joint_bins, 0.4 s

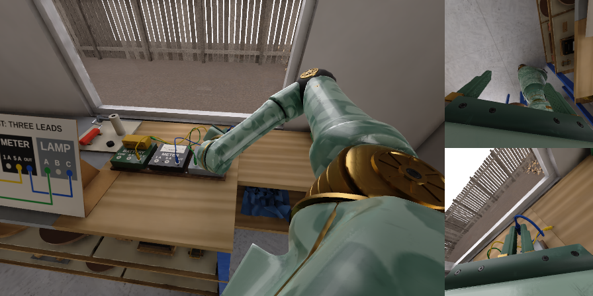R joints 107 68 -128 130 75 -147 38, 444 -476 153, 44 -84 -32, -85 -28 -46, 10. L joints 146 47 -123 91 162 -119 76, 489 310 333, -7 0 -100, 0 -100 0, 110. Torso joints 277. Base. Head -52 41. Camera 144 -66 520, 47 -59 -65, -79 -62 0

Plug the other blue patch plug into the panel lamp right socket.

118 122 135 139 130 134 82 0 128 128 128 128 128 128 128 255 127 128 128 128 128 128
